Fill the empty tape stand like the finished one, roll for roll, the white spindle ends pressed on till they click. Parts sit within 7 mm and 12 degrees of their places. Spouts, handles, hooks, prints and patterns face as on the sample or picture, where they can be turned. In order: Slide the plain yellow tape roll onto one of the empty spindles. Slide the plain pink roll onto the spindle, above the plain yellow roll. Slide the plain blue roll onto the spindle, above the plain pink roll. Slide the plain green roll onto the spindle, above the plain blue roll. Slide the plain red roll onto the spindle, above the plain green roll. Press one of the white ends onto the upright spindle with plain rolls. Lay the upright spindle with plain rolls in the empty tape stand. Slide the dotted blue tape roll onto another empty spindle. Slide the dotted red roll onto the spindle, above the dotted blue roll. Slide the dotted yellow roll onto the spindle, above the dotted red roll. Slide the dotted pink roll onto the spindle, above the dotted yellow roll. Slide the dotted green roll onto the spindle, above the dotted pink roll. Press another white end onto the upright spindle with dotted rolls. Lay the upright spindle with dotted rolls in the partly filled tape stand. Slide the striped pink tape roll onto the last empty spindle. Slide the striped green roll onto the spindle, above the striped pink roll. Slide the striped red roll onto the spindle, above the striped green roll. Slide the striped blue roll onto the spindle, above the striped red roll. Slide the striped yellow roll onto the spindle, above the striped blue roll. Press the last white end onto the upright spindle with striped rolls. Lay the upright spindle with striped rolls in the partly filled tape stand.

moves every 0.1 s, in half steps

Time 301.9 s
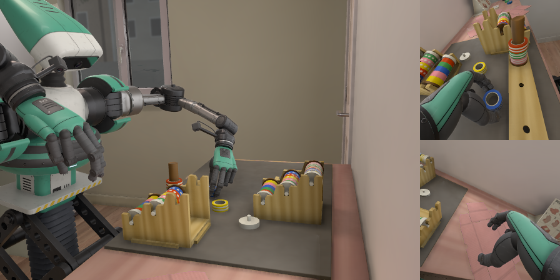C512 R439543406509598515588500452065t515507624i523587625m506587625r490540566l478539559e335527393 L496597524470595497487499599051t515487624i523421625m507420625r490460566l478461559e460532615

L499502502t500496500i500505500m500505500
L499498502t500496500i500505500m500505500
L499480502t500496500i500504500m500505500
L498456499t499500500i500505500m500505500
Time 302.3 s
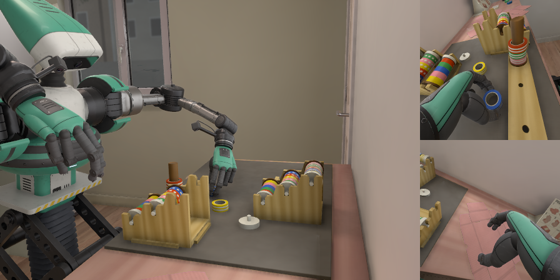C512 R439543405509598515588500452065t515507624i523587625m506587625r490540566l478539559e335527393 L496597525470595497486499599043t515483625i524426625m507425625r490460566l478461559e460531615

L495430496t500501500i500499500m500505500
L490418493t500495500i500501500m500501500
L483412485t501486498i500504499m499503499r500499498l501500498
L475414477t502479496i499508498m499506497r500500497
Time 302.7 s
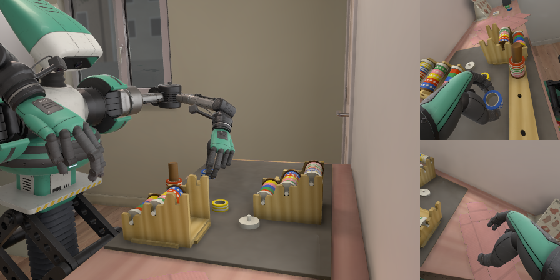C512 R439543406509598515588500452065t515507624i523587625m506587625r490540566l478539559e335527393 L494580523470595497486499599040t515482625i524427625m507427626r490460565l479461559e458529617

L465422467t501484497r500500497l501500497
L452430457t501484497i499510499m500509498r500500497
L439444446m500509498r500500497l500500498
L434454439r500500497l500500498
